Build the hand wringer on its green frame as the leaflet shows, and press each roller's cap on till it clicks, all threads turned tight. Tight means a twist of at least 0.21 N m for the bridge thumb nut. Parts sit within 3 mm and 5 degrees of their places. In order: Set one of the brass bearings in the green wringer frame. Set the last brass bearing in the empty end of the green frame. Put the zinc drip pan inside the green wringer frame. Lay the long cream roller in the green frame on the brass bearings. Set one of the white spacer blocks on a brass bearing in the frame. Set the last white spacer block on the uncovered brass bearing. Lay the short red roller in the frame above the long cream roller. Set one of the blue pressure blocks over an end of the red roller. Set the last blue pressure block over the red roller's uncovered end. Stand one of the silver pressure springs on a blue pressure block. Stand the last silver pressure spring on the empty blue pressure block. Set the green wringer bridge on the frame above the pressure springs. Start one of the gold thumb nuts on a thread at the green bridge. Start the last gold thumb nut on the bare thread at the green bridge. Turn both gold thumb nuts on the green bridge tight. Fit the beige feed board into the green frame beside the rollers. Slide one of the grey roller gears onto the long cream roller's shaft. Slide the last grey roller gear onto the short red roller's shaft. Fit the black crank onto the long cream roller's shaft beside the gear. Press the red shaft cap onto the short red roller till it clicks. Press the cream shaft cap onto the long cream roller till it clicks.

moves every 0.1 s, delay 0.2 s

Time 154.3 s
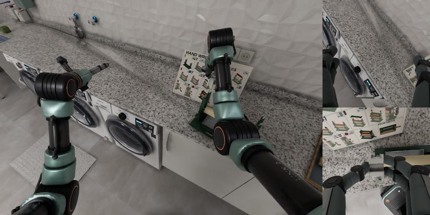C548 R562611397522592532576504435019t500482645i512518646m488518646e552593307 L429593380493549587587460529126t500575645i512426647m488426647e426623274 E500549

hold
hold
hold
R500506498498500500500
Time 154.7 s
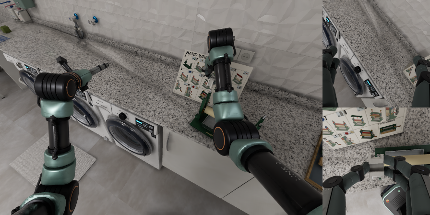C548 R562611397522592532576504435019t500482645i512518646m488518646e552593307 L429593380493549587587460529126t500575645i512426647m488426647e426623275 E500549

R499514496497499500500
R498523496496499500500
R499529496496499500500
R500527497498500500500
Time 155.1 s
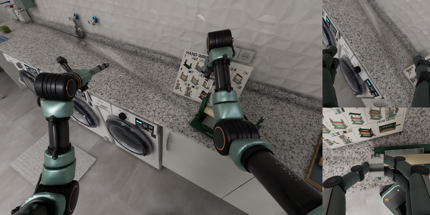C548 R561615396522593529577502436019t500482645i512518646m488518646e552594307 L429593380493549587587460529126t500575645i512426647m488426647e426623275 E500549

R501521498
R501510499
R500502498
hold
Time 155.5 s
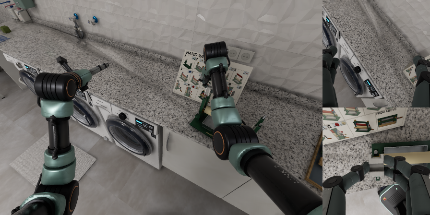C548 R561625396522594527577500436019t500482645i512518646m488518646e552597305 L429593380493549587587460529126t500575645i512426647m488426647e426623275 E500549

hold
hold
R500501499499499500500
R500503499499499499500
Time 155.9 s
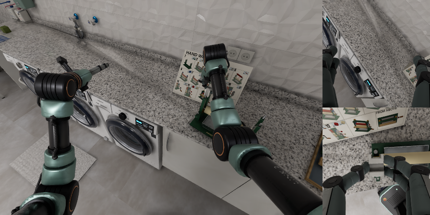C548 R561626396522594527577500436019t500482645i512518646m488518646e552597305 L429593380493549587587460529126t500575645i512426647m488426647e426623275 E500549

R500504499499499499500
R500505499
R500505499
R501505498
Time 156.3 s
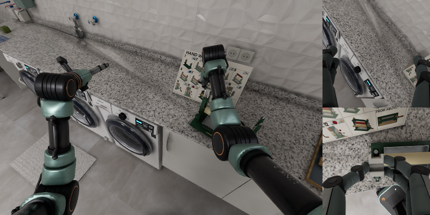C548 R561628396522594526578499437019t500482645i512518646m488518646e552597305 L429593380493549587587460529126t500575645i512426647m488426647e426623275 E500549

hold
hold
hold
hold
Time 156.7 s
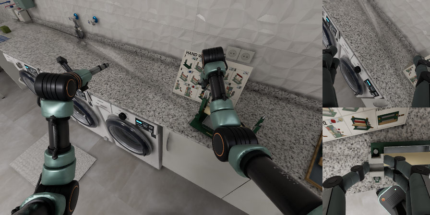C548 R561629396522594526578499437019t500482645i512518646m488518646e552598305 L429593380493549587587460529126t500575645i512426647m488426647e426623275 E500549

hold
hold
R501498499
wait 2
R500500499
R500506499
R500513498
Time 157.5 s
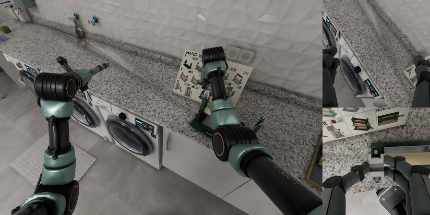C548 R561630396522594526578499437019t500482645i512518646m488518646e552597305 L429593380493549587587460529126t500575645i512426647m488426647e426623275 E500549

R500521498
R501525499
R501528499
R500528498
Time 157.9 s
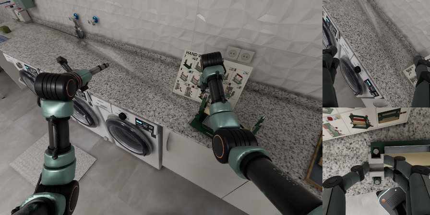C548 R561637396522594525578499437019t500482645i512518646m488518646e552599303 L429593380493549587587460529126t500575645i512426647m488426647e426623275 E500549

R500526498
R501523499
R501518498
R500510498
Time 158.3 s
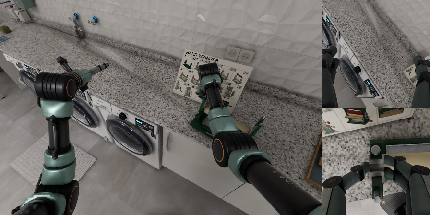C548 R561650396522594525578499437019t500482645i512518646m488518646e553601302 L429593380493549587587460529126t500575645i512426647m488426647e426623275 E500549

R500504499
hold
R500498499500500500500
hold
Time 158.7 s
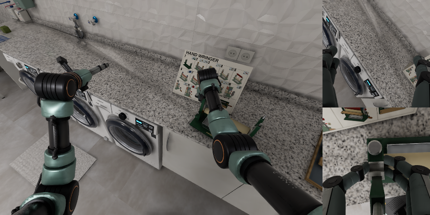C548 R561652396522594525578499437019t500482645i512518646m488518646e553602302 L429593380493549587587460529126t500575645i512426647m488426647e426623275 E500549

Rt500514494i500488496m500487495
Rt500505499i500496499m500495499
Rt500499500i500501500m500501500
Rt500498500i500502500m500502500
Rt500497500i500503500m500503500
Rt500497500i500503500m500503500
R501499498i500503500m500503500
Rt500497500i500502500
